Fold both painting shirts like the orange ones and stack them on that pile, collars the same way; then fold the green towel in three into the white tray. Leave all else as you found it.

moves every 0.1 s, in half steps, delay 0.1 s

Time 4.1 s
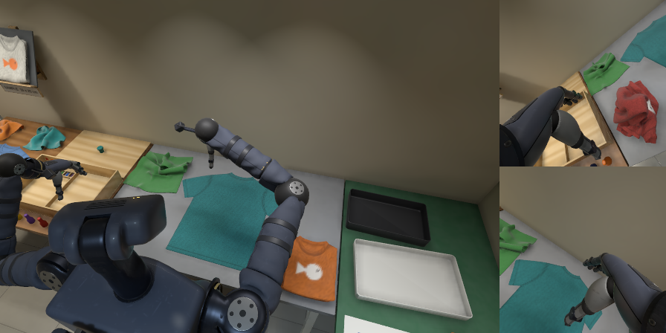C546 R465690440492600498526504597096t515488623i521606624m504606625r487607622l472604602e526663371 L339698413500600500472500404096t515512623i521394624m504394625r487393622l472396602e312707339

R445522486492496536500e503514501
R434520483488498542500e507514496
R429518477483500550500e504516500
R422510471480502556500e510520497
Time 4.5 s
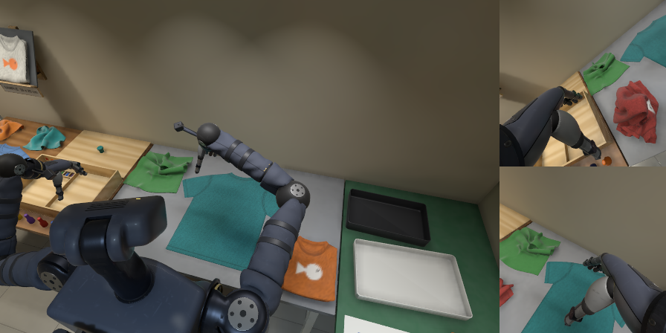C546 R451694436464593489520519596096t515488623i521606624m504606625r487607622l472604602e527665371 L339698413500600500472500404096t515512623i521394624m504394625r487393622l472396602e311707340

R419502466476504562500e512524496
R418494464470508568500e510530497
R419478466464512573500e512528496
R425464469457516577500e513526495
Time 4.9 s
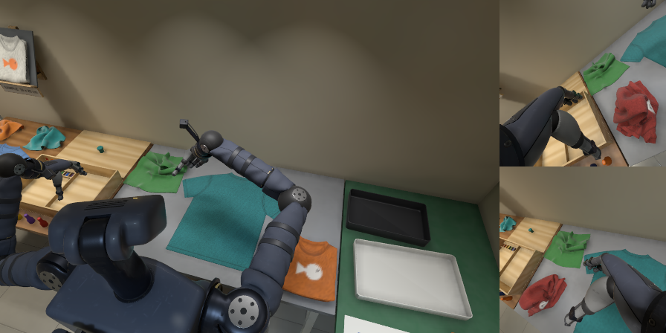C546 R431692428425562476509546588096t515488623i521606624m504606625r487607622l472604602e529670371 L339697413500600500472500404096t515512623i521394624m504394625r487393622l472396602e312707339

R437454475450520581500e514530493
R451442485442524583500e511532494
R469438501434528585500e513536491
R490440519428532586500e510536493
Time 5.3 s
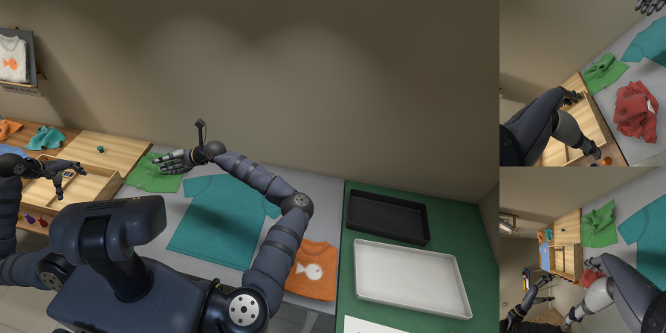C546 R417679423402497478484576563096t515488623i521606624m504606625r487607622l472604602e531676369 L339698413500600500472500404096t515512623i521394624m504394625r487393622l472396602e311707340

R508446537420536585500e512538489
R524460550414536582500e509536491
R529474550411532576500e505530493
R521486539411526572500e500524496
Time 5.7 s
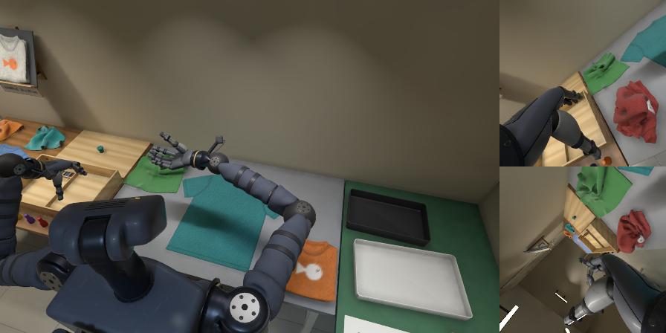C546 R420666434424440525444580521096t515488623i521606624m504606625r487607622l472604602e533684368 L339698413500600500472500404096t515512623i521394624m504394625r487393622l472396602e312707340

R507498526410518566500
R498512517410512561500
R494530514409512555500e487510505
R493548508406514550500e488504507
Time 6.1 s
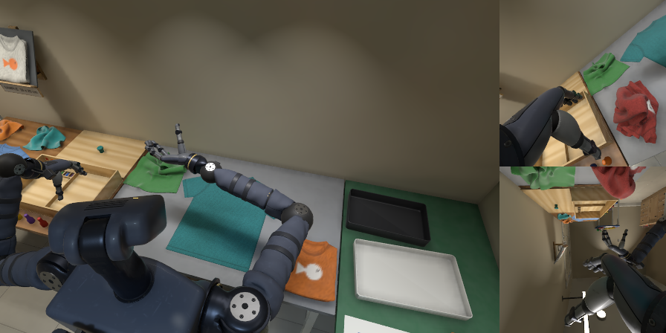C546 R423667442460448575412546485096t515488623i521606624m504606625r487607622l472604602e532687368 L339698413500600500472500404096t515512623i521394624m504394625r487393622l472396602e312707340

R490564498406514545500
R488576486408514540500
R486584473410514534500
R486588460411514529500
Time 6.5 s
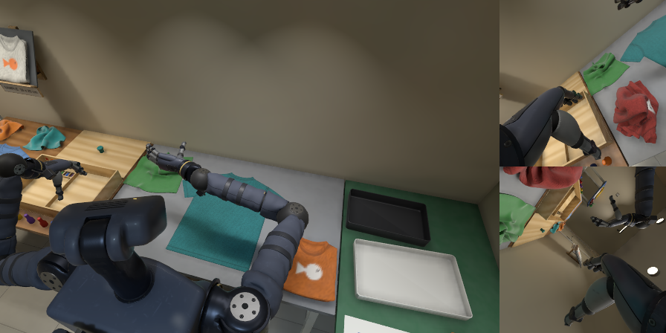C546 R421685441478503598402501478096t515488623i521606624m504606625r487607622l472604602e529688369 L339698413500600500472500404096t515512623i521394624m504394625r487393622l472396602e311707340

R486588448414514521500
R485584438418514516500
R487578428422514512500
R490574421426514505500e487500505
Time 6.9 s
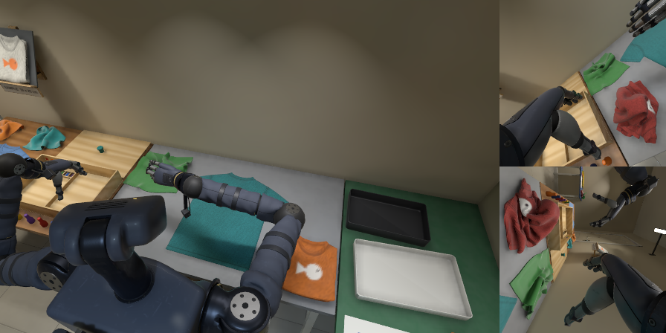C546 R418706428484560579403477497096t515488623i521606624m504606625r487607622l472604602e526690370 L339698413500600500472500404096t515512623i521394624m504394625r487393622l472396602e311707340

R493564418430514501500e489494506
R495554419436512500500e491496505
R498548420444510496500e493500504
R501538425452508494500e490502503
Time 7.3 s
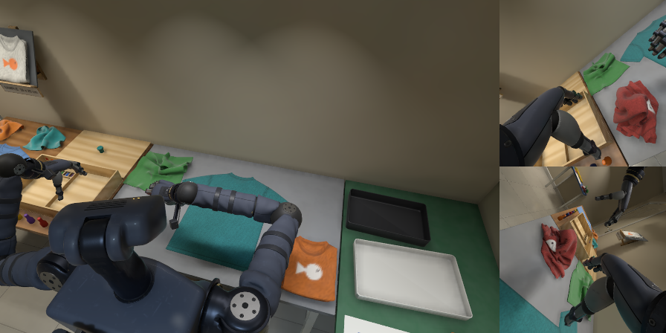C546 R418721409490591541404481519096t515488623i521606624m504606625r487607622l472604602e524690371 L339698413500600500472500404096t515512623i521394624m504394625r487393622l472396602e312707340

R503530433456508494500e492502502
R505522441462506493500e496500502
R505516450469504494500e496500502
R505512459477504494500
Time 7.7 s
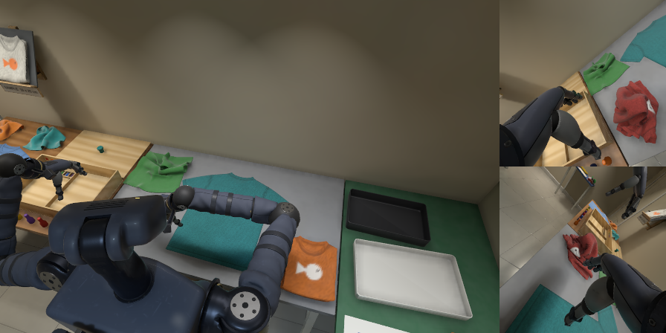C546 R419728393496599511404493528096t515488623i521606624m504606625r487607622l472604602e523690371 L339698413500600500472500404096t515512623i521394624m504394625r487393622l472396602e312707340

R505508470484504495500
R503504480489502497500
hold
R499500498
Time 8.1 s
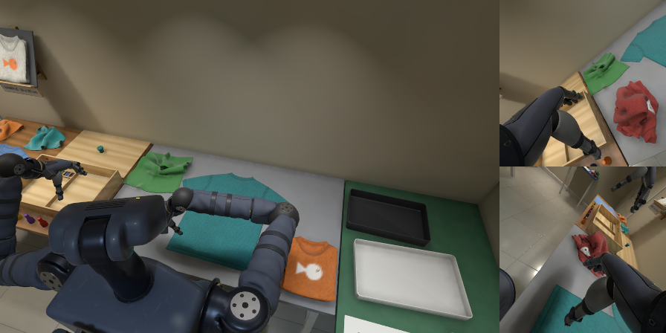C546 R420729387500600500405500530096t515488623i521606624m504606625r487607622l472604602e522691371 L339698413500600500472500404096t515512623i521394624m504394625r487393622l472396602e312707340

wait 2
Rt500501500i500499500m500499500r500499500 L503500501t500499500i500501500m500501500r500501500l500501500
R500502500l500499500 L522506511500504500500
R500506500t500502501i500498501m500498500r500498500l500499501 L542512523500510500500t500498501i500502501m500502500r500502500l500501501
R502508499i500499500 L554514530500514500500l500502502
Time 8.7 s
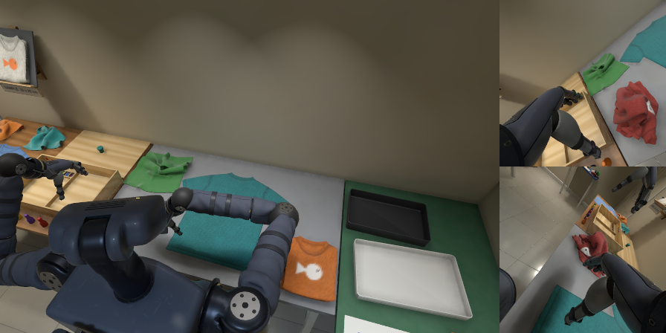C546 R420730387500600500405500530096t515489623i521604624m504606625r487606622l472604602e522691371 L341698414500600500471500404096t515511623i521396624m504394625r487394622l472397603e311706340

R502508499t500502501i500498501m500497500r500498500l500498501 L561516534500514500500t500498501i500502501m500503500r500503500l500503502
R502508499l500498501 L565518533502514499500l500501501
R500510500500498500500t500503501i500497501m500497500r500497500 L569520536502516499500t500497500i500503500m500504500r500503500l500501500
R500510500t500506501i500496501m500499500l500499501 L571522540502518499500t500493502i500502501m500501501
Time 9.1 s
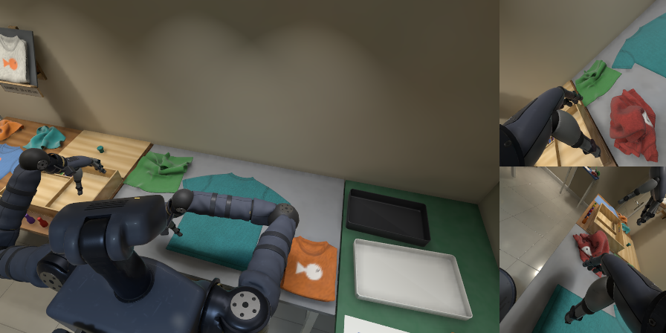C546 R420731387500600500405500530096t515491624i521603625m504603625r488604622l472602604e522692371 L354702421500600499461499408096t515509624i521397625m504397625r488397622l472400604e310699344

R500510500t500503500i500498500m500497500r500497500l500501500 L574524542502518499500t500497500i500502500m500503500r500503500
R502512499t500505501i500498500l500498501 L577524543501520497500t500494501i500503501r500503500l500501501
R502512499t500514502i500493501m500495500r500496500l500496502 L577526543501520497500t500485502i500508502m500505500r500505500l500503502
R502512499t500501500i500499500m500499500 L577528543502522499500t500499500i500503500e523346551
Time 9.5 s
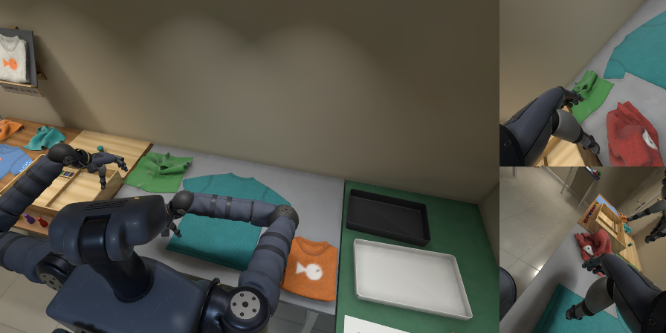C546 R420734387500600500404500529089t515496625i521599626m504600625r488600622l472601604e522693371 L370707430500600499448499415089t515505625i521401626m504401625r488400622l472400604e308681352

R502512499t500508501i500496501m500497501r500496500l500498501 L576530541502522499500i500501499m500505500r500504500
R500514500t500494498i500501499m500497500r500497500 L578532540501522497500t500507497l500503501
R500514500500498500500t500498499i500499499m500495500r500496500l500498501 L574532542501524497500t500501499i500501499m500504500r500504500l500504502
R499514498i500500499m500496500 L572534541502526499500t500498500i500503500m500503500l500502501
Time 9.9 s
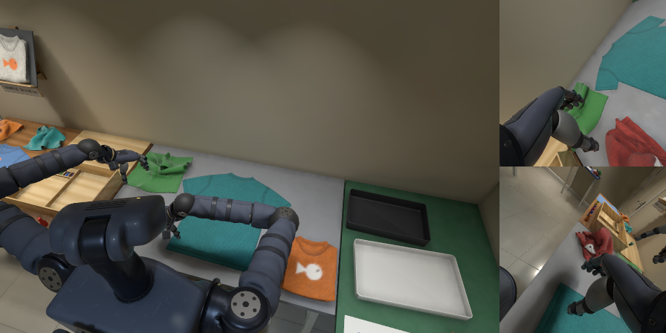C546 R420737387500600500404500529077t515503626i521595627m504596626r488596622l472596607e522695370 L386714440499600499435499424082t515502625i521404626m504406625r488405622l472404606e316651365

R499514498t500502499i500497499m500495500r500496500l500496501 L570534538504524498500t500496500i500504500m500505500r500505500l500504502
R500514500i500496500 L565534533503524496500i500504500
R502514499t500503500i500495500m500496500r500495500l500497501 L560536532501526497500t500497500i500504500m500505500r500505500l500504501
R502514499t500503500i500498500m500499500r500497500 L556536529502526499500t500496500i500504500l500503501
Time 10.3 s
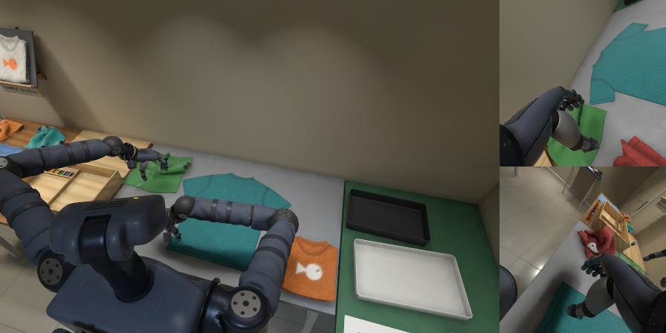C546 R420740386500600500404500528074t515502624i521592625m504591625r488591622l472592608e522697369 L401722448499600499422499438073t515498625i521409626m504411625r488410621l472408608e329647381

R499514498t500512500i500493500m500497499r500496500l500497501 L550536526502524499500i500504500m500505500r500505500l500504500e547518545
R499514498500498500500t500502500i500497500m500497500 L543534521501524497500t500497500i500504500m500503500r500503500e544520540
R499514498t500504500i500497500r500496500l500496500 L539534518502524499500t500497500i500504500m500504500r500504500l500504500e541520535
R500512500t501516499i500491500m500493500l500497500 L533534514502518499500t500496500i500504500e541512530
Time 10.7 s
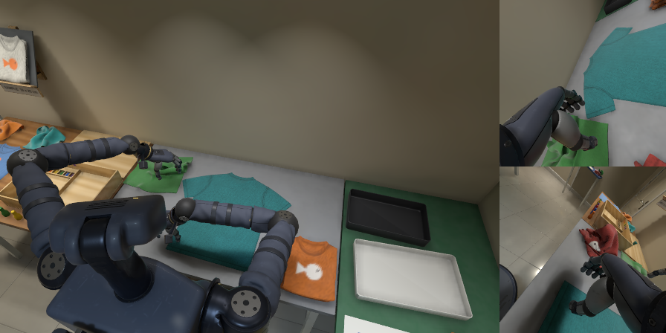C546 R420743386500600500404500528062t515510625i521586625m504587625r488587622l472589609e522699369 L412730454500600500411499454065t515495625i521414626m504416625r488415621l473414609e340651392

R502512499t500504500i500495500m500495500r500496500l500496500 L529534512500514500500i500504500m500503500r500503500l500503500e545500526
R501512497t500503500i500497500m500497500 L524534512500510500500t500496500i500504500e552492525
R501512497t499496500i500499500m500498500r500496500l500497500 L522532511500508500500t500496500i500504500m500503500r500503500l500502500e554486521
R500512500i500499500m500498500 L518528509502506499500t500496500e551486519
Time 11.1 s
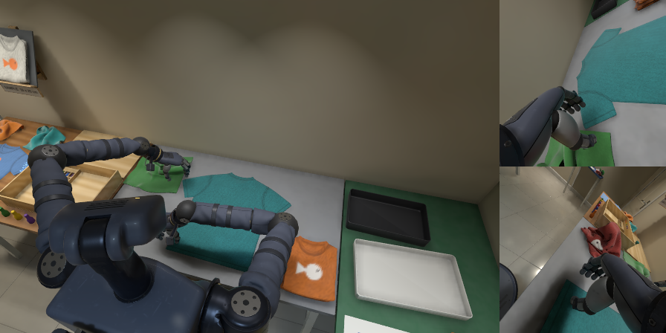C546 R420746386500600500404500528050t516516625i521580625m504582625r488583622l472584609e522700368 L418738457499600500406499465057t515491625i521419626m504419626r488419622l473417609e350652398

R500510500500498500500 L512520505502504499500t500496500l500501500e538488512
R499506498 L505510502t500494499i500504499m500502499
Lt500498500i500501500m500500499
Li500499500
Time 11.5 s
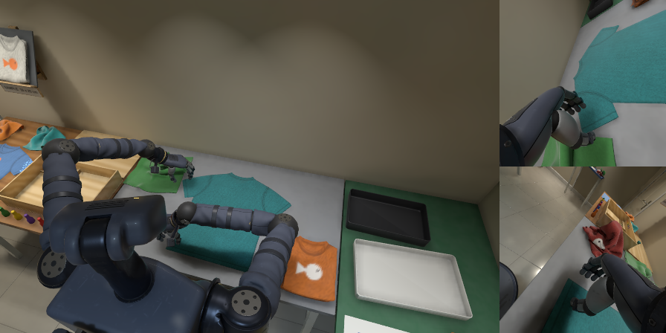C546 R420748386500600500404500527050t515514624i521580625m504580625r488580622l472582609e522701368 L421742459500600500405500468048t515485625i521422625m504422625r488421622l473419609e358650401

Lm500499500
L500494500i500499500m500500501l500501500
L498474496500498500500e489488492
L493450495500494500500t500498500i500502500m500502500r500502500l500502500e477476483
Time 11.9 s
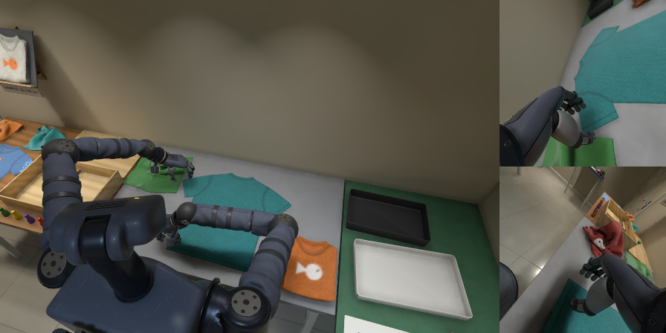C546 R420748386500600500404500527050t515514624i521580625m504580625r488580622l472582609e522701368 L421741458500600500405500468049t515485625i521421625m504421625r488421622l473419609e358650401

L490428494500490500500t500495500i500503500m500501500e469468476
L489420492500490500500t500497500m500503500r500503500l500502500e465468473
L490426494500490500500t500494499i500503500m500502500e468474474
L493440495498492501500t499500500i500501500e474486480
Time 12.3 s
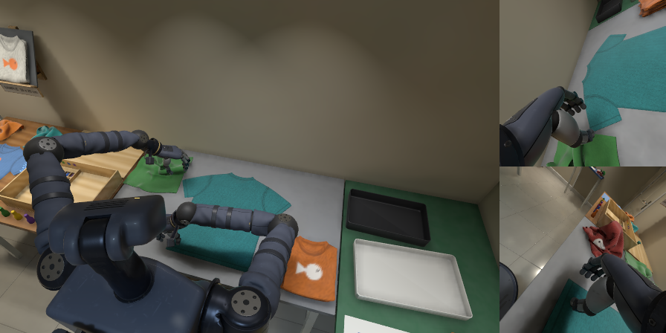C546 R420748386500600500404500527050t515514624i521580625m504580625r488580622l472582609e522701368 L419726457500600501408500462043t515482625i521424625m504424625r488423622l473421609e352643396

L496466497498496501500
Li500499500
Lt500501500
hold
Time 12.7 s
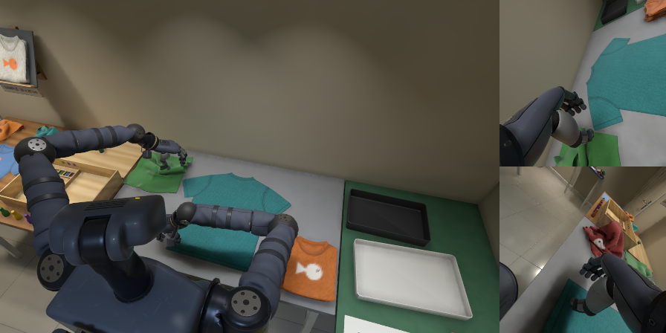C546 R420748386500600500404500527050t515514624i521580625m504580625r488580622l472582609e522701368 L418720457500600500409500459042t515481625i521425625m504424625r488424622l473422609e348641393

hold
L496500500
L487502500503498501500
L475506500505496502500
L461508498506496503500
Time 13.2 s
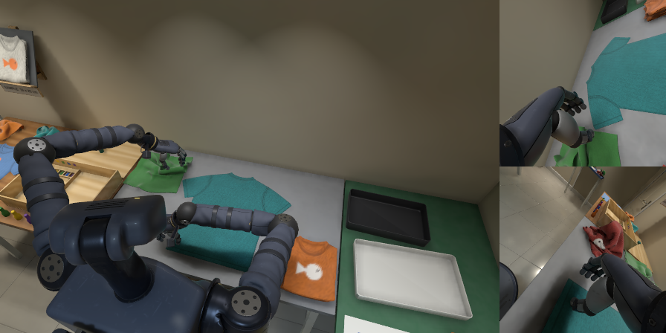C546 R420748386500600500404500527050t515514624i521580625m504580625r488580622l472582609e522701368 L417720457499600501409500458042t515482625i521424625m504424625r488424622l473422609e347641393

L448510496509494504500
L439514492509494504500
L433518485511494503500
L430522478513494502500
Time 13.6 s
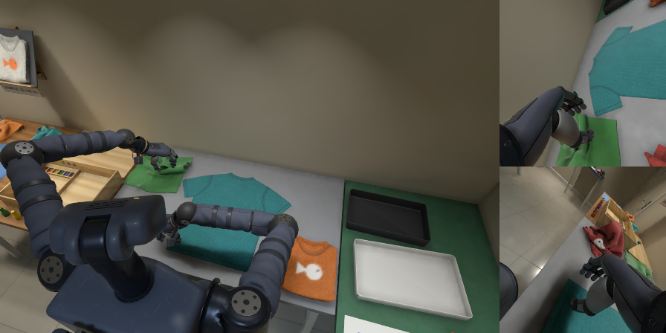C546 R420748386500600500404500527050t515514624i521580625m504580625r488580622l472582609e522701368 L406722456496600507411500455042t515482625i521424625m504424625r488424622l473422609e340641388

L430524471512494501500e439514453
L436524464512494498500e436522448
L445524459512494493500e439526444
L454522456512494489500e439536440
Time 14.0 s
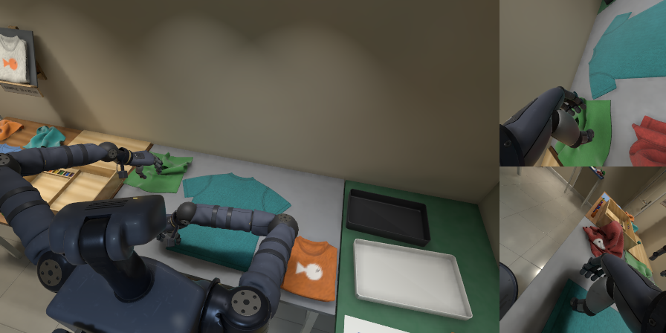C546 R420748386500600500404500527050t515514624i521580625m504580625r488580622l472582609e522701368 L391727450496599516413504451042t515482625i521424625m504424625r488424622l473422609e327644377

L462518461510494488500e444542441
L466514470507492487500e450550445
L467510486504488486500e458554450
L466506500502486487500e466558457
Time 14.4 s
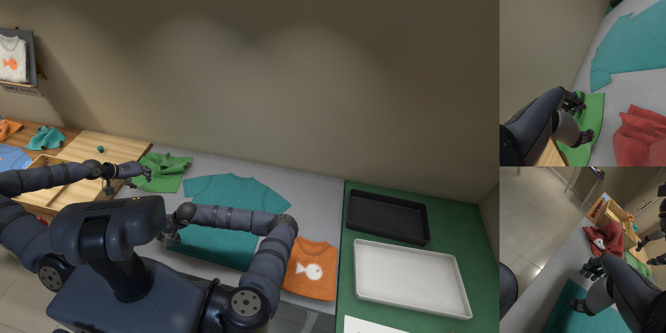C546 R420748386500600500404500527050t515514624i521580625m504580625r488580622l472582609e522701368 L382731442504597524417517447042t515482625i521424625m504424625r488424622l473422609e315653364

L463504511499484489500e475558466
L462506518494484489500e481562472
Re500500500 L466508520492484489500e487566480
L477512521491486487500e496568488
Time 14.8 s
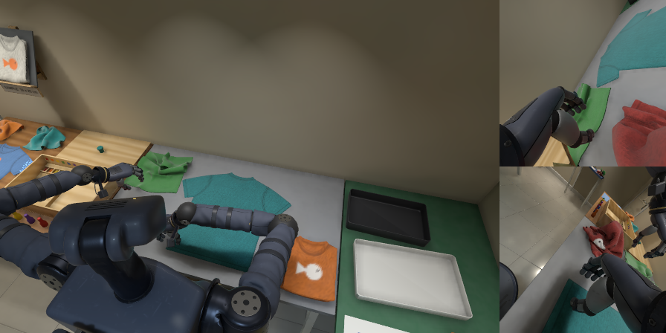C546 R420748386500600500404500527050t515514624i521580625m504580625r488580622l472582609e522701368 L374733444510596525426524438042t515482625i521424625m504424625r488424622l473422609e309667356

L492514523491488487500e502570499
L505518522489492488500e508568507
L520518521490498489500e517562523
L534516521489504492500e522560529
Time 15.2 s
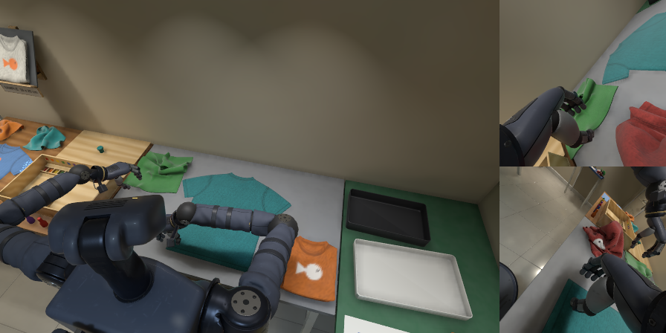C546 R420748386500600500404500527050t515514624i521580625m504580625r488580622l472582609e522701368 L372736448518597518434526430042t515482625i521424625m504424625r488424622l473422609e309682355

L547516520489508492500e529558537
L556514520491512496500e537554544
L564510518493516499500e542546550
L570506517492520502500e545532555
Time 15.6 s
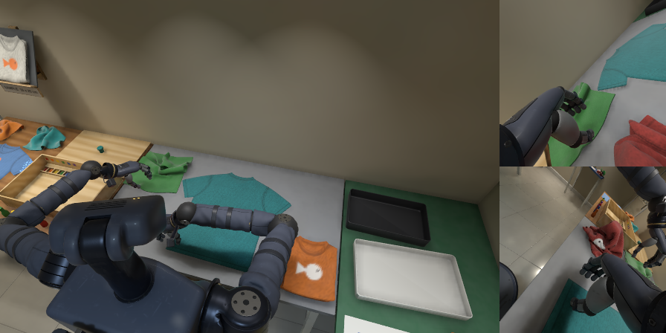C546 R420748386500600500404500527050t515514624i521580625m504580625r488580622l472582609e522701368 L382740453524597509431524431042t515482625i521424625m504424625r488424622l473422609e315695363

L573502514494522506500e549524558
L575494513497524508500e550516555
L573490509500524509500e551510554
L568486509501524511500e550500553
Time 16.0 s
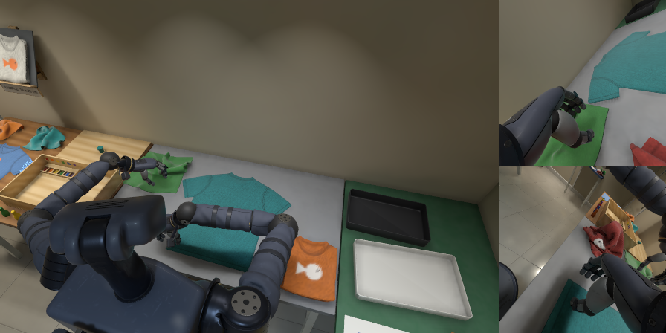C546 R420748386500600500404500527050t515514624i521580625m504580625r488580622l472582609e522701368 L398740456522598501420518443042t515482625i521424625m504424625r488424622l473422609e326701376

L563482508499524512500e549492551
L557478506502522512500e548488547
L553476506504520512500e544486540
L546476505504518512500e539482536
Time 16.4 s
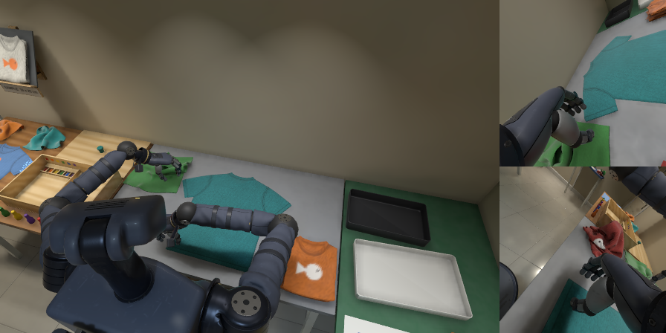C546 R420748386500600500404500527050t515514624i521580625m504580625r488580622l472582609e522701368 L412737458513599498410511459042t515482625i521424625m504424625r488424622l473422609e337700387

L538478503504516512500e535480531
L530480502503512510500
L524482503502510508500
L519486501501508506500
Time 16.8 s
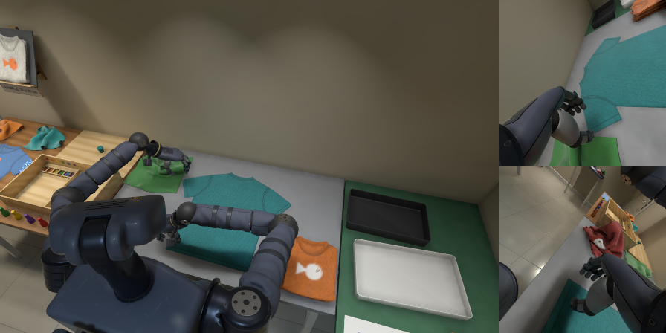C546 R420748386500600500404500527050t515514624i521580625m504580625r488580622l472582609e522701368 L420732459504600499405504470042t515482625i521424625m504424625r488424622l473422609e345696394

L513488500503506505500
L506494499502504504500
L503496501
hold
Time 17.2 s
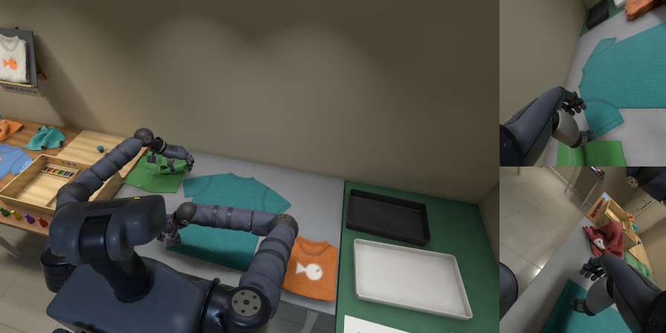C546 R420748386500600500404500527050t515514624i521580625m504580625r488580622l472582609e522701368 L423730459500600500403500475042t515482625i521424625m504424625r488424622l473422609e348695397

hold
hold
R500502500t500501500i500499500m500499500r500499500l500499500 L502516499
R500504500m499500500 L502534499
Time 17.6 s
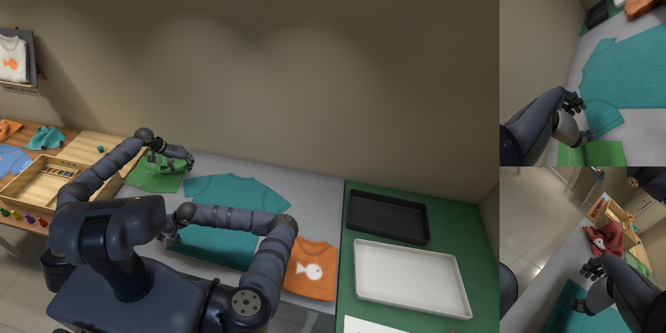C546 R420748386500600500404500527050t515514624i521579625m504580625r488580622l472582609e522701368 L423730459500600500403500475042t515482625i521424625m504424625r488424622l473422609e348695397

R500506500t500505500i500497500m500499500 L503544501e501512497
R500508500t500502500i500498500m500498500r500498500l500498500 L504548500e503514496
R500510500t500505500i500497500 L504552500e504518495
R500510500t500499500i500499500m500498500r500498500l500498500 L504552500
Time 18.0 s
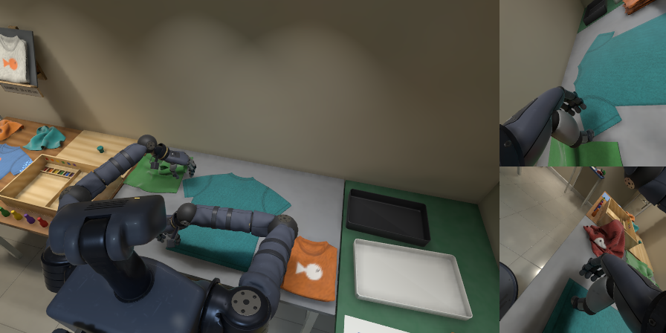C546 R420750386500600500404500527045t515517624i521577625m504578625r488578622l472580609e522702368 L424740459500600500403500475042t515482625i521424625m504424625r488424622l473422609e349698396

R500510500t500499500 L503550501
R500512500t500499500r500499500l500499500 L503544501
R499512498m500499500 L502536499
R499512498 L500530500
